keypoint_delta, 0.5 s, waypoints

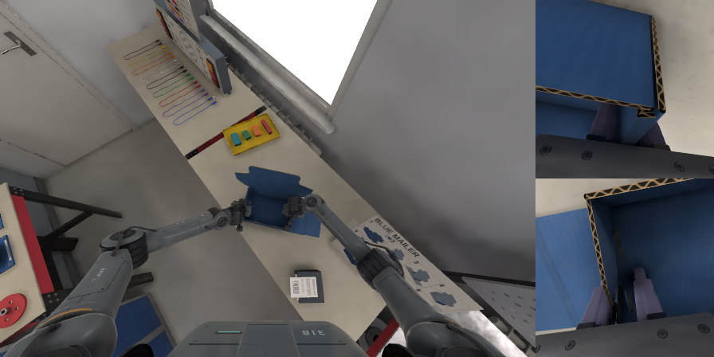R 121 945 162, 0 100 0, -98 0 21, 26. L -115 938 220, 12 89 45, -98 2 22, 22. Base. Head 0 69. Camera 966, 0 93 36, 100 0 0

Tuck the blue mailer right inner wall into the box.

R501491500 L501500503500501498500501498 B500500499
